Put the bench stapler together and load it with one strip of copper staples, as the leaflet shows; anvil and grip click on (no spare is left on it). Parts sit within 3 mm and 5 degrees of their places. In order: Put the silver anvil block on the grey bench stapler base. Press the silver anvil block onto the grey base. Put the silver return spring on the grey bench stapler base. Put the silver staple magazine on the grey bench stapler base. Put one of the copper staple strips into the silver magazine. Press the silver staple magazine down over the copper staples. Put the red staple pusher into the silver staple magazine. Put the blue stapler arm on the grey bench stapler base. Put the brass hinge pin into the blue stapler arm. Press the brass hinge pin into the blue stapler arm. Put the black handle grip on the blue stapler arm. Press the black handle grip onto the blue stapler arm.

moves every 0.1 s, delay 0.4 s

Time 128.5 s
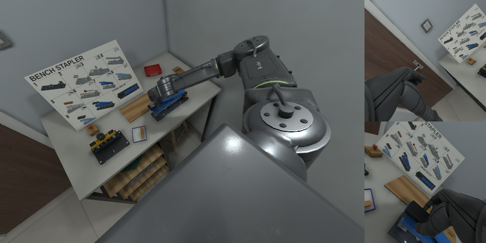C558 R463640365496600501432496573017t513518604i513559605m505536562r492534555l482533550e549564346 L365566251500600500568500426081t513510603i518411604m503410605r489410602l476412586e390538161

Rt500507499i501492498r500500497
Ri500493499m500500497l501500498
Rr500500498
R501498499m500500498r500500498l500500498
hold
R502497499m500501498r500501498l500501499
R502496499
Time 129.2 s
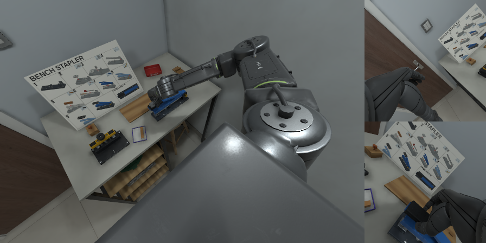C558 R463640365496600501432496573015t513519604i512557605m505536558r492534552l482533547e549564346 L365566251500600500568500426081t513510603i518411604m503410605r489410602l476412586e390538160

hold
R501497500
hold
hold
hold
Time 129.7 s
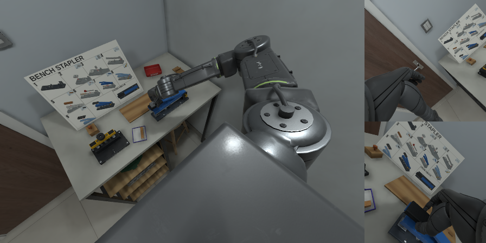C558 R463639365496600501432496573016t512519605i512557605m505537556r492535550l482534546e550563346 L365566251500600500568500426081t513510603i518411604m503410605r489410602l476412586e390538160

R501500499
R501501498
hold
R501501499
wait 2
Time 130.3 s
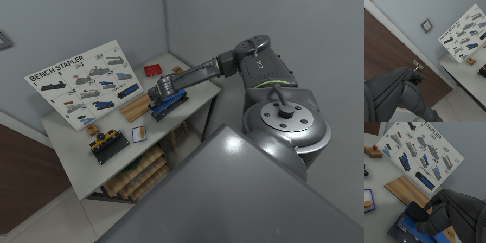C558 R463639365496600501432496573016t512519605i512557605m505537556r492535550l482534546e550563346 L365566251500600500568500426081t513510603i518411604m503410605r489410602l476412586e390538160

hold
Rt501505499i501495499l500500499
Rt500502500i500498500l500500499
Rt500499500i500501500l500500501
Rt500499500i500501500l500500501
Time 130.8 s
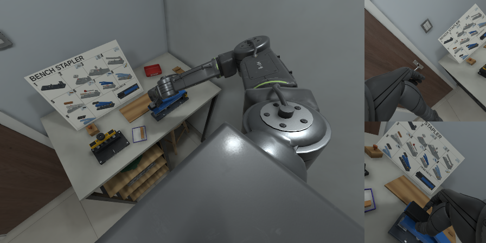C558 R463640365496600501432496573017t512518605i512558606m505537556r492535550l482534545e550564346 L365566251500600500568500426081t513510603i518411604m503410605r489410602l476412586e390538160

Rt500498500i500502500
Rt500497500i500502500
Rt500495500i500507500m500500501r500500501
R501499499t500495500i500507500m500499504r500499503l501499502
Rt500497500m500500505r500499504l501499503
Rm500500505r500500504l500499503
Rr500500502
Rr500500502l500500501
hold
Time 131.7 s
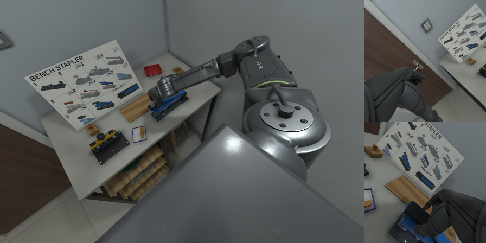C558 R463640365496600501432496573025t512513605i512565606m505537557r492534551l482533546e550564346 L365566251500600500568500426081t513510603i518411604m503410605r489410602l476412586e390538160

hold
R501496500l500500501
R501492500
R501483499
R502475499
R509467497
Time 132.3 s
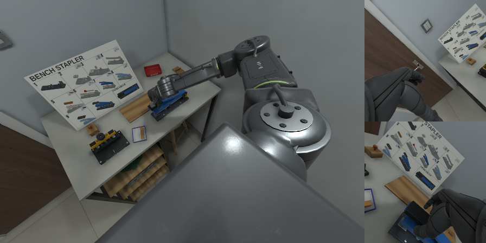C558 R463639365496600501432496573027t512512605i512567606m505537562r492534555l482532549e550564346 L365566251500600500568500426081t513510603i518411604m503410605r489410602l476412586e390538161

R517462496
R527459493
R535459491
R539461490
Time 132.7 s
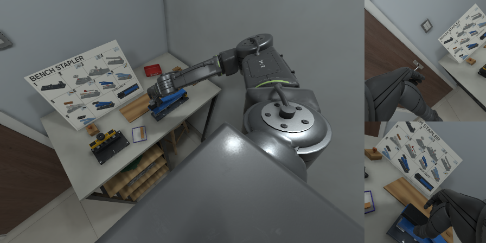C558 R464635365496600502432496573027t512512605i512567606m505537562r492534555l482532550e551562346 L365566251500600500568500426081t513510603i518411604m503410605r489410602l476412586e390538160

R538464491
R533469492
R527475493
R520482495
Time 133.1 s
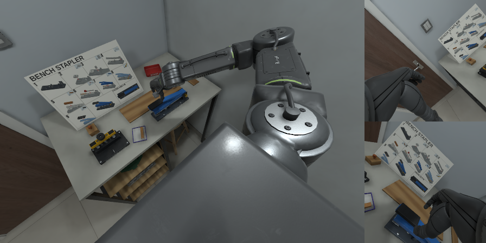C558 R471622363496600502432496573027t512512605i512567606m505537562r492534555l482532550e561556343 L365566251500600500568500426081t513510603i518411604m503410605r489410602l476412586e390538160

R514488496
hold
hold
hold
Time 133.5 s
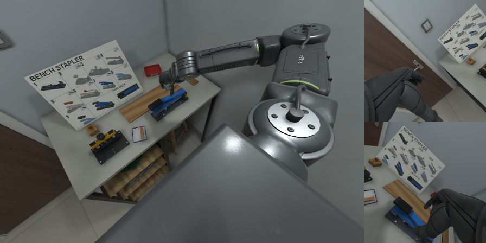C558 R482611361496600502432496573027t512512605i512567606m505537562r492534555l482532550e573551337 L365566251500600500568500426081t513510603i518411604m503410605r489410602l476412586e390538161

hold
hold
hold
R501499499
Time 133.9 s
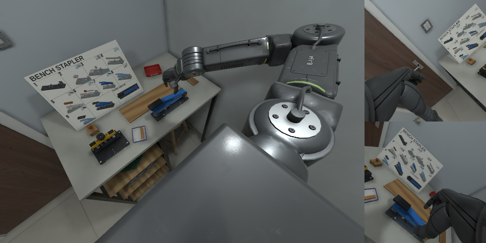C558 R485608360496600502432496573027t512512605i512567606m505537562r492534555l482532550e577550335 L365566252500600500568500426081t513510603i518411604m503410605r489410602l476412586e390538161

hold
hold
hold
hold
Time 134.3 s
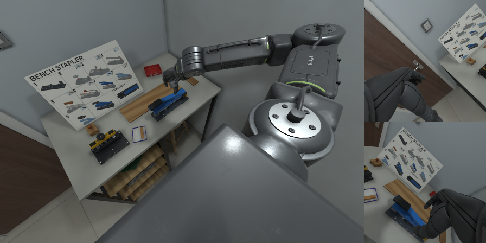C558 R485608360496600501432496573027t512512605i512567606m505537562r492534555l482532550e577550335 L365566251500600500568500426081t513510603i518411604m503410605r489410602l476412586e390538161

hold
hold
hold
hold
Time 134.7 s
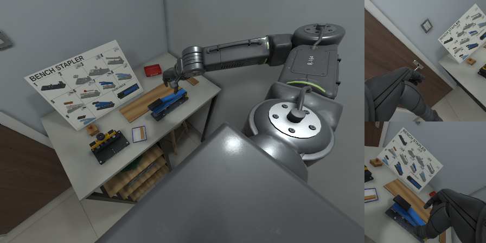C558 R485608360496600501432496573027t512512605i512567606m505537562r492534555l482532550e577550335 L365566251500600500568500426081t513510603i518411604m503410605r489410602l476412586e390538161

done
